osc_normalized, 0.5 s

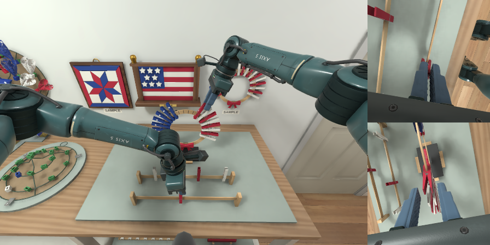R 621 -88 1146, 1 35 -94, 100 -1 0, 28. L 385 5 961, -1 -17 -99, -100 1 0, 6. Base. Camera 116 0 1435, 80 0 -60, 0 -100 0

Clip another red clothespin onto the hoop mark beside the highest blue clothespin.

[-0.036, -0.049, 0.067, -0.014, 0.001, -0.014, 0.50, 0.100, 0.020, 0.365, -0.043, -0.001, 0.001, 1.00, 0.000, 0.000, 0.000]
